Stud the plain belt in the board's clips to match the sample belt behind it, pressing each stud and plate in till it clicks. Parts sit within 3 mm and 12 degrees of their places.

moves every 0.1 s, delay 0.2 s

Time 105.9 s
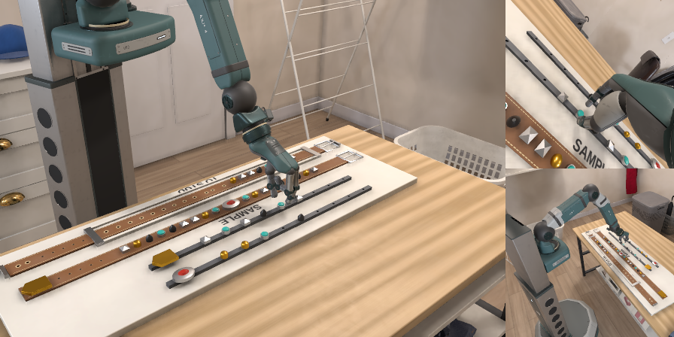C528 R520651502501600500573499431014t515526624i515567626m506543574e463523550

hold
R500506500
R500511500
R500510500
R499507500
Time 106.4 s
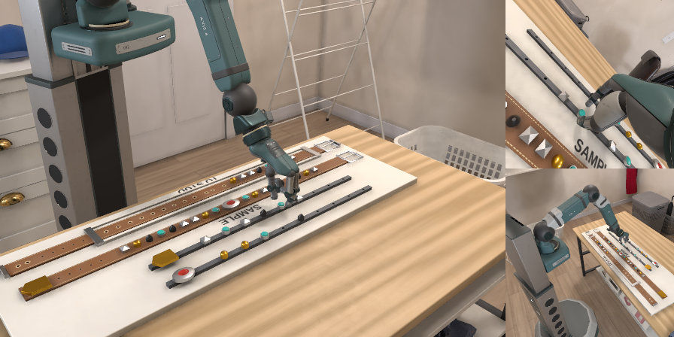C528 R520653502500600500573499431014t515526624i515567626m506543574e464525550

hold
R500501500
Rt500505500i500494500
hold
Rt500505500i500494500
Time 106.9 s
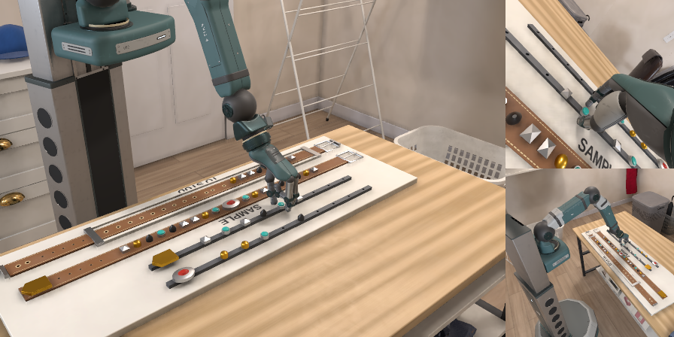C528 R520655502500600500573499431013t515526624i515567626m506543574e464526549

Rt500505500i501493500
Rt500502500i501497500
Rt500504499i501495498m500500499
R500500500m500500497
R500495500t500507498i500493498
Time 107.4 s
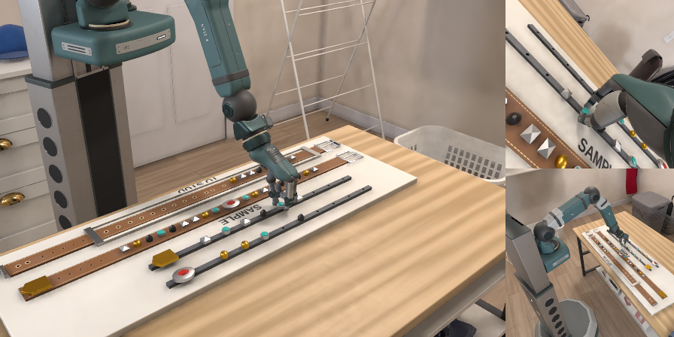C528 R520655502501600500573499431006t515531625i516561626m506543574e464526549

R499489500m500500497
R496486503m500500497
R491487507
R484488513
R475492520500501500500
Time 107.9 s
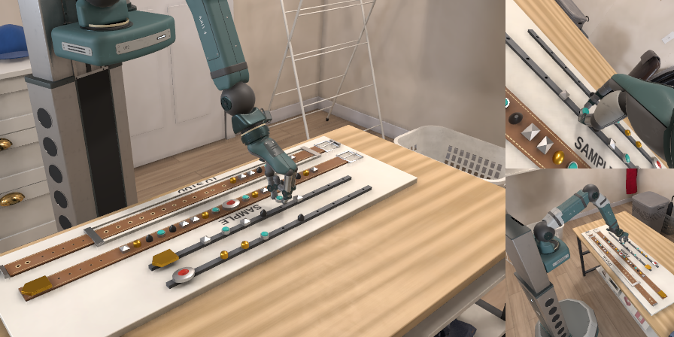C528 R518650504501600499573499431005t515532625i515560626m506543570e463521550

R467496525
R463499528500501500500
R462501530500501500500
R463501529501502500500
R466503526
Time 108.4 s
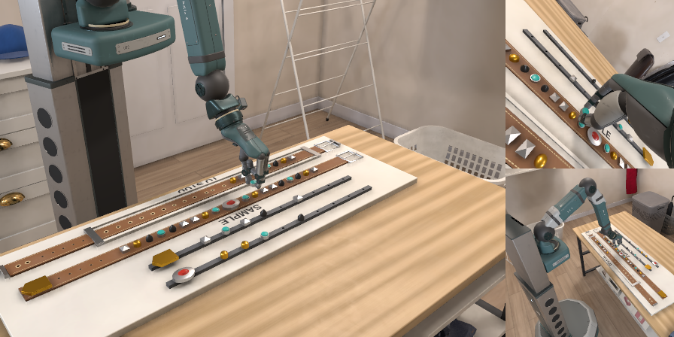C528 R502648515501600499572498430005t515532625i515560626m506543569e459513552

R470506522500501501500
R479511516
R488514509
R495513504
R499510501
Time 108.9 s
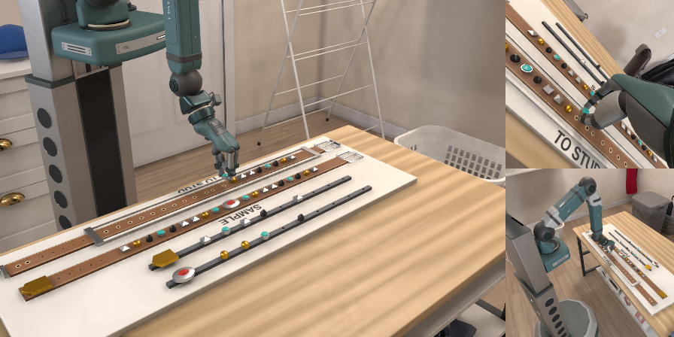C528 R487652527501600499570499429005t515532625i515560626m506543569e458512551

R500506500
R500503500
hold
hold
hold
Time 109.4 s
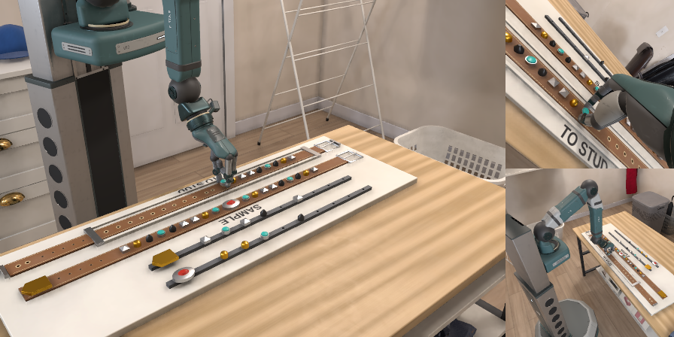C528 R486655528501600499570499429005t515532625i515560626m506543569e459515550

R501501500
Rt501504499i501495499m500500499
Rt500501500i500498500
Rt500499500i500501500m500500501
Rt500497500i500503500m500500501
Rt500495500i499506500
Rt500494499i499509499m500500502
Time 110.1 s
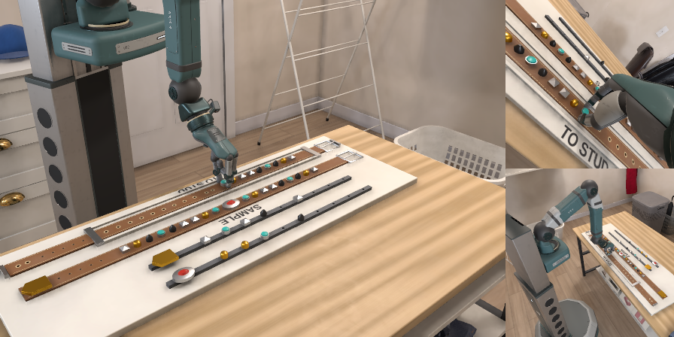C528 R486655528501600499570499429007t515530625i515561626m506543569e459515550

Rt500498500i499508499
Ri500504499m500500502
Ri501500500m500500502
Ri500498500m500500502
Rm500500502
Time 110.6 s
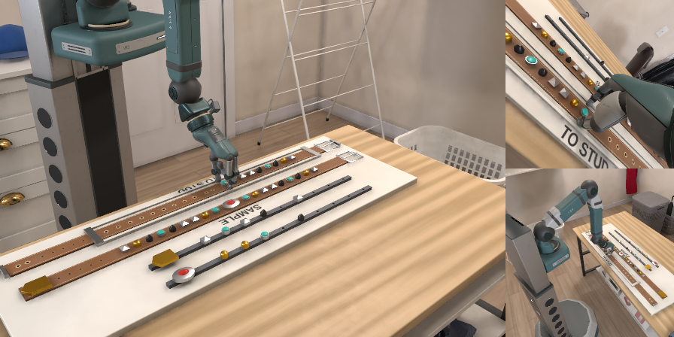C528 R486655528501600499570499429015t515526625i515569625m506544572e459515550

R500495500
R500490499t500494500i500505500
R499487495t500491500i500508500
R498485489499500501500
R496487479498501502500
R495491468498502502500i500502500
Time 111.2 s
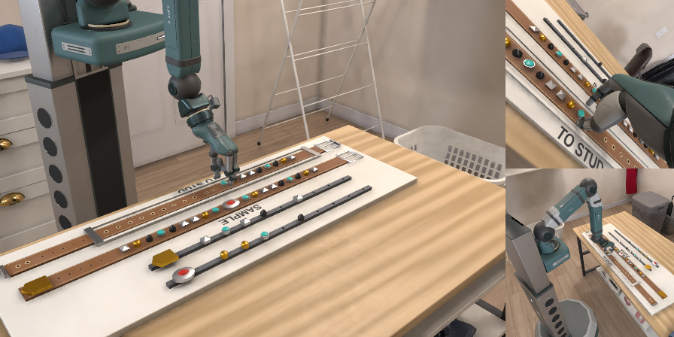C528 R486652527500600499570499429021t515522625i515572625m506543574e457512551

R493496458498503503500
R491499453498503503500
R490499451497504503500
R490499450497503502500
R490500450497503503500
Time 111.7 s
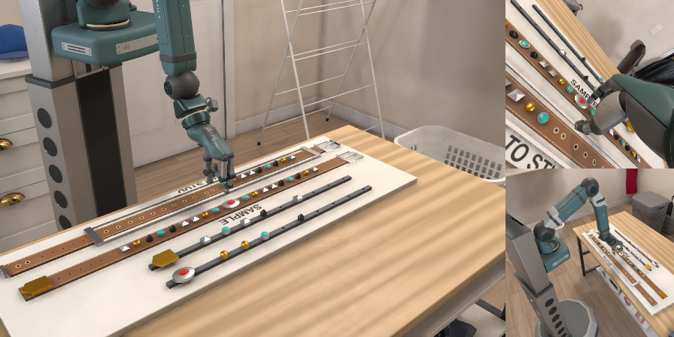C528 R484648508496600495567499426027t515517625i515576625m506543574e450510547

R490500450498503503500
R490500451498502503500
R490499451497502502500
R490499452497502502500
R490500451497501503500
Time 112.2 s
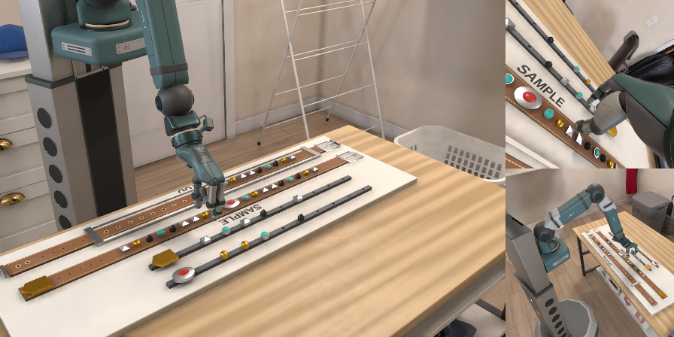C528 R478648478490599492563500422027t515517625i515576625m506543574e443517537

R491500451497500503500
R491500452497500502500
R492501456497500502500
R493503463497499502500
R495505475498499502500
